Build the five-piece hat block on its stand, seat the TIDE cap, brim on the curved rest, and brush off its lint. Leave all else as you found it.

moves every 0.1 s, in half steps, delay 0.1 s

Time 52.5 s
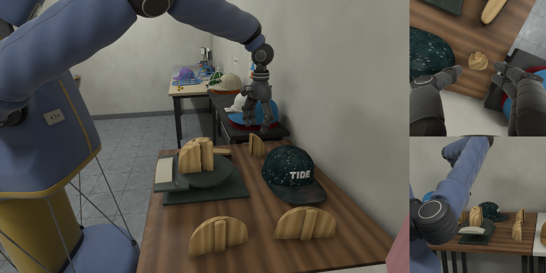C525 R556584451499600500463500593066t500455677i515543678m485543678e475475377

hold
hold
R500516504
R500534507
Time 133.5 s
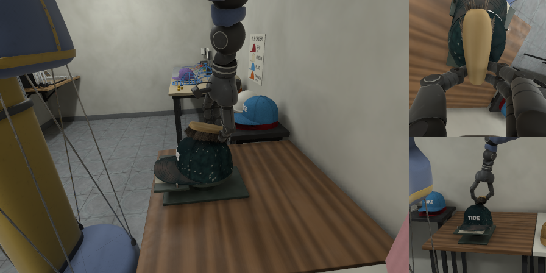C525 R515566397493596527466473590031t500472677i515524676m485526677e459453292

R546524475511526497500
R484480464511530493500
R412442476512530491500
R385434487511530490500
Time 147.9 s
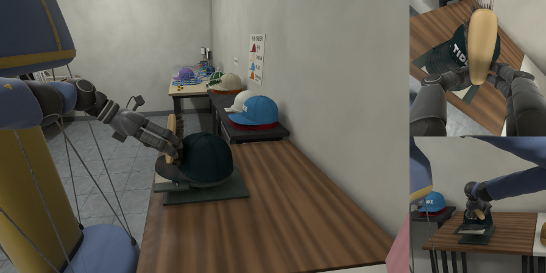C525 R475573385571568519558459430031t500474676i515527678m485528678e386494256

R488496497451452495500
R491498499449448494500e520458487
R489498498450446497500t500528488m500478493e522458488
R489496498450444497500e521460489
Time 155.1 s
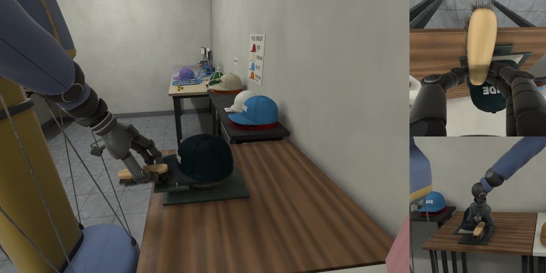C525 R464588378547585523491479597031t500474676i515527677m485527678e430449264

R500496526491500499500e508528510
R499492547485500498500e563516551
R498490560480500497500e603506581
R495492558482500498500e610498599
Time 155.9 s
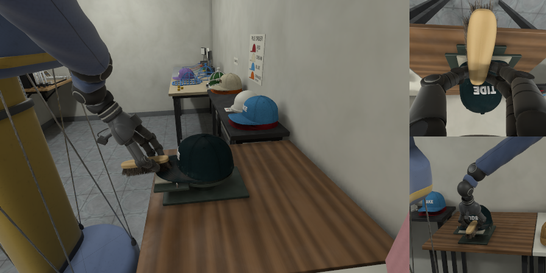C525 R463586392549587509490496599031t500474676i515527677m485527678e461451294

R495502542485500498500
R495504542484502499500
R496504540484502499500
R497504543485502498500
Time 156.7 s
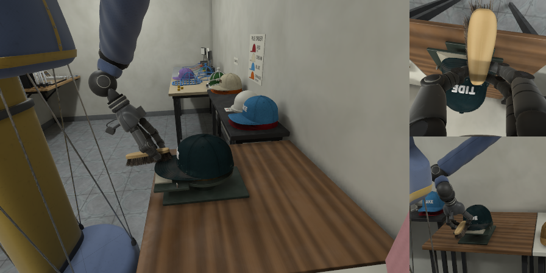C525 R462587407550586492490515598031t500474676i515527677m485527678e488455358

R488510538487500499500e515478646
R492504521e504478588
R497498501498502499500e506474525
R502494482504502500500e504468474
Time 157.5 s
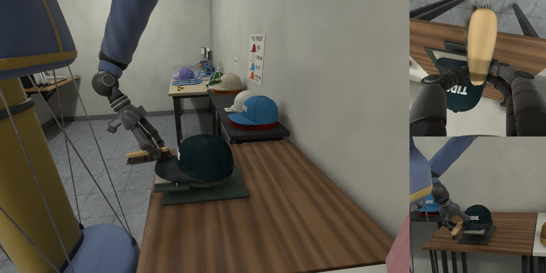C525 R461587408551585490490517598031t500474676i515527677m485527678e490446373

R496498500e500500477
Re502500482
hold
hold
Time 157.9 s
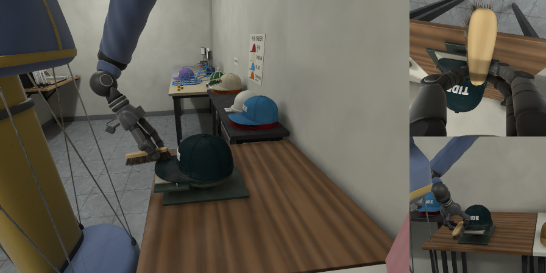C525 R461587408551586490490517598031t500474676i515527677m485528678e490446372

R496484502
R497462505e503466495
R497432508e504436500
R498408511500500500500e500412500
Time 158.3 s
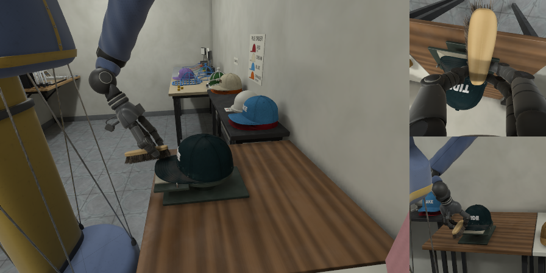C525 R461582408551586491490517598031t500474676i515527677m485527678e490439374

R504414512495490504500e496396476
R514444516487474513500e490410440
R522466521484464518500e486432409
R526478523482458522500
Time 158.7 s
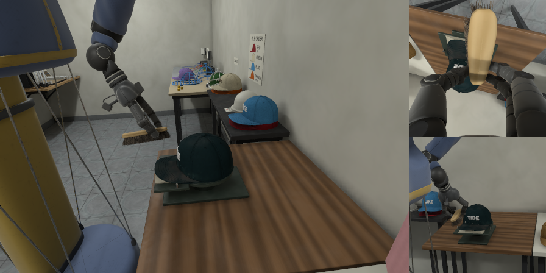C525 R463568411547588491478521595031t500474676i515527677m485528678e489421367

R526484523482454522500
R528488527483450523500
R529492532484448525500
R534492536486444527500e484478436
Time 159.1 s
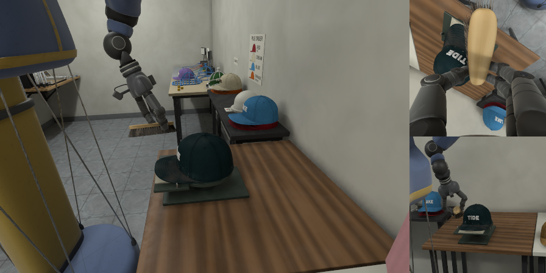C525 R469565415535594493444526579031t500474676i515527677m485527678e486415352

R537494535487440525500e486480454
R538494533489436526500e488482462
R537498532492432528500e490488468
R535496531495428527500e493490474
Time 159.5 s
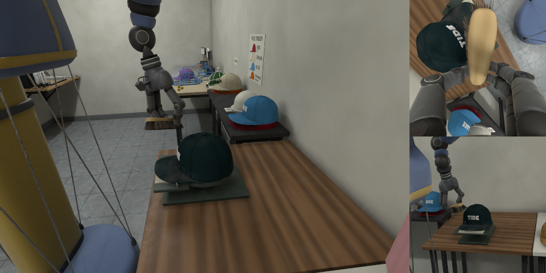C525 R476565422518598496412518544031t500474676i515527677m485528678e484410346

R535496531499426528500e495492490
R535496531502426527500e498492499
R535498531505426526500e501494510
R534498533507426526500
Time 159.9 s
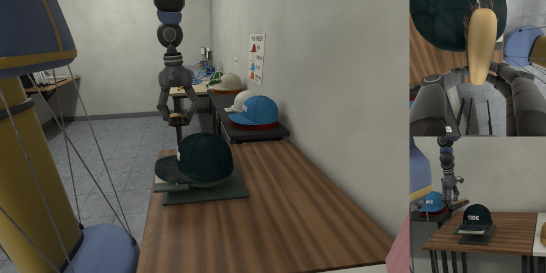C525 R483565428498600500400499492031t500474676i515527677m485528678e484408347

R532500532511428524500
R535498531516428524500
R534500528518428523500e509504539
R535502531522430521500e510506549
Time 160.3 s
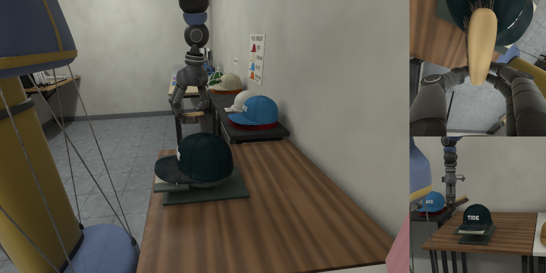C525 R491565435479598504420485443031t500474676i515527677m485527678e485408354

R532506532527430521500e510510551
R529512530529432521500e511520561
R533520530531436519500e513538558
R535534531528446515500e516570543
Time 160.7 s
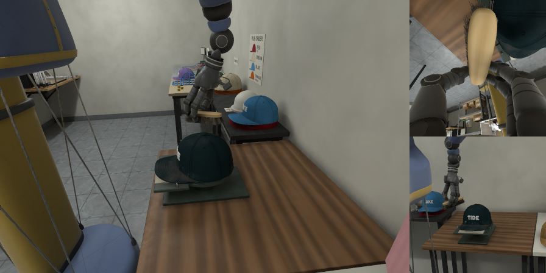C525 R496566440463593507455488412031t500474676i515527677m485527678e487409363

R530560528521464511500e516594538
R520594522511482505500e513600548
R510612514e508614533
R502614508e505632510
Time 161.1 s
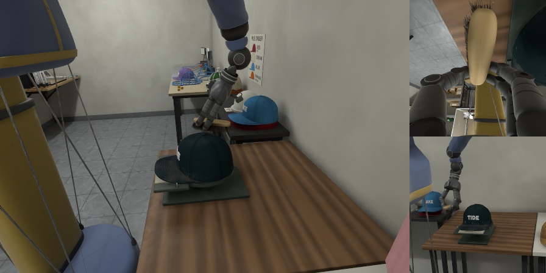C525 R503579445452587509482500402031t500474676i515527677m485527678e490425372

R499598502e499624497
R497578498e494604494
R498546499e495570497
R496520502
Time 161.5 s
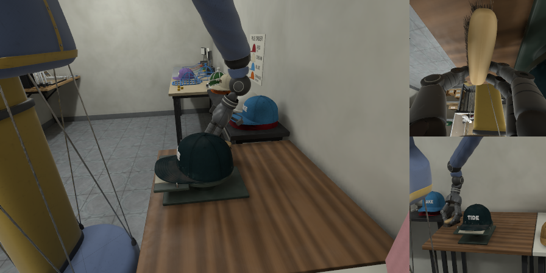C525 R504601446452588509482500402031t500474676i515527677m485527678e489452372

hold
hold
R499496502498500499500
R497504501499500497500
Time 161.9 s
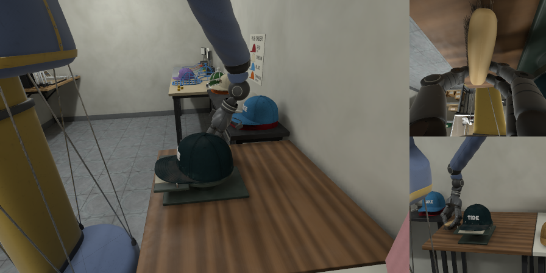C525 R503603446453588509482500402031t500474676i515527677m485527678e489453373

R497518501499500494500e496532495
R497526501497502493500e494544491
R497524501
R499514502499500497500t500515495i500488497m500488497
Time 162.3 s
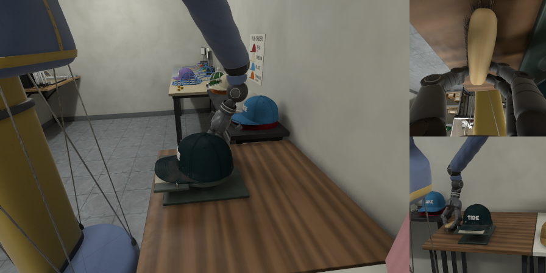C525 R503607446456589508481500402031t500474676i515527677m485527678e489459371

R499504502t500499500i500499500m500499500
Rt500498500i500501500m500501500
Rt500498500i500503500m500503500
Rt500498500i500504500m500504500
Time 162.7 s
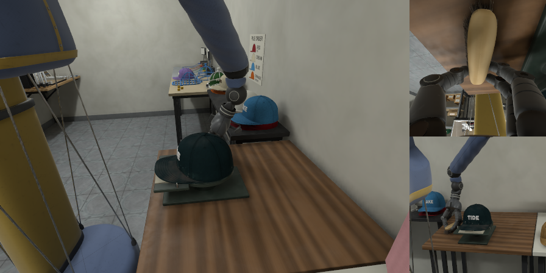C525 R503608446457590508482500402035t500471676i515528678m485529678e489459371

Rt500492500i500508500m500508500
Rt500488500i500510500m500509500
Rt500491500i500507500
Rt500495500i500504500
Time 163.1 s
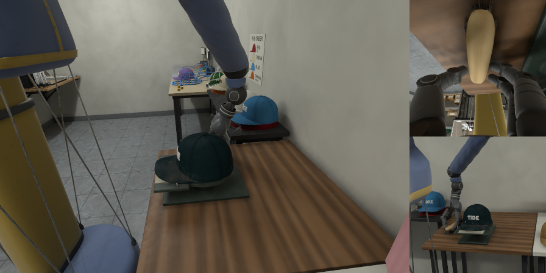C525 R503609446457590508482500402053t500462676i515537678m485537678e489459371

hold
R497498501
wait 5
R498498499
hold
R498498499
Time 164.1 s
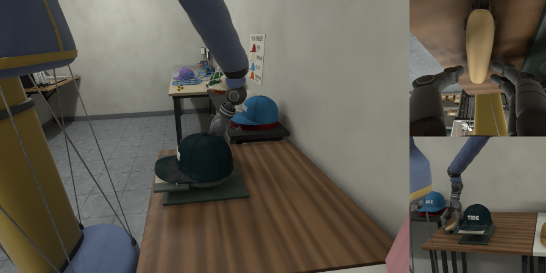C525 R503609445457590508482500402057t500459676i515539678m485540678e489459371

hold
hold
R497480501
R499460502
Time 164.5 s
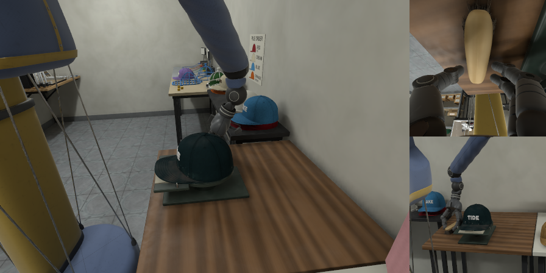C525 R503608445457590508482500402057t500459676i515539678m485540678e488459371

R502444501
R503436502
R509424501
R515414498
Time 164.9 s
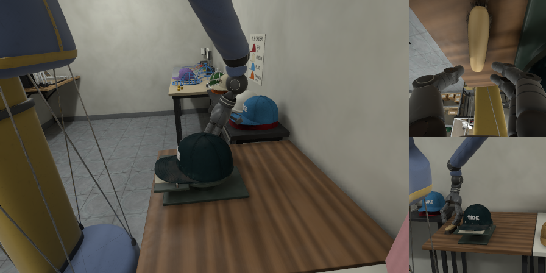C525 R505595445457590508482500402057t500459676i515539678m485540678e489449366

R515412498
R514416500
R512432500
R507452500
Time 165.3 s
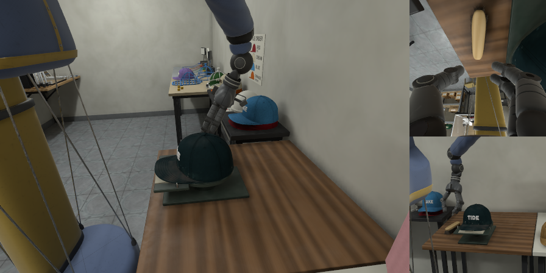C525 R508578444457590508482500402057t500459676i515539678m485540678e490437363

R502474501
hold
hold
R499498502
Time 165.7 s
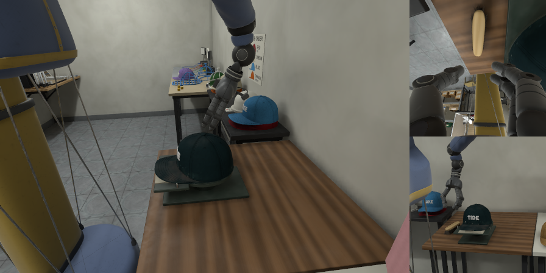C525 R508575444457590508482500402057t500459676i515539678m485540678e490435363

hold
hold
hold
hold
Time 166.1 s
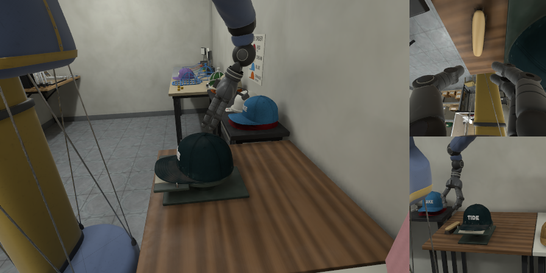C525 R509575444457590508482500402057t500459676i515539678m485540678e490436363

hold
hold
hold
hold
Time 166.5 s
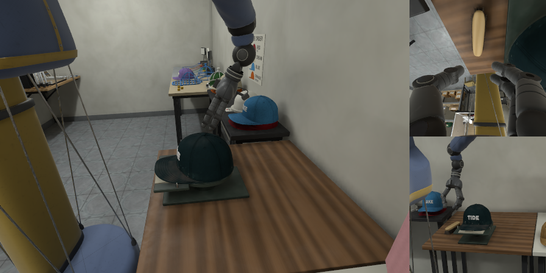C525 R509575444457590508482500402057t500459676i515539678m485540678e490436363

done
